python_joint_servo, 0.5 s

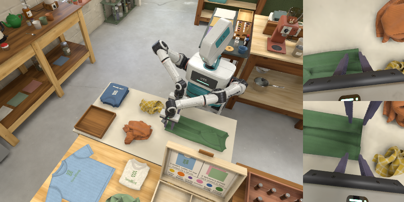R joints 139 20 -128 119 -65 54 69, 395 -77 842, 19 3 -98, 19 -98 0, 40. L joints 112 -10 -121 48 -47 83 59, 529 -48 842, -5 -2 -100, 19 -98 1, 40. Torso joints 206. Base. Camera 1211 285 2018, -52 -37 -76, -58 81 0
right.servo_j([2.417, 0.341, -2.235, 2.084, -1.133, 0.936, 1.205])
right.gripper.move(0.040)
left.servo_j([1.952, -0.175, -2.113, 0.837, -0.829, 1.442, 1.036])
left.gripper.move(0.040)
torso.move(0.206)
base.move(0.000, 0.000, 0.000)

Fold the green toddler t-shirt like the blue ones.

right.servo_j([2.398, 0.328, -2.253, 2.093, -1.166, 0.906, 1.229])
left.servo_j([1.940, -0.162, -2.120, 0.869, -0.840, 1.412, 1.045])
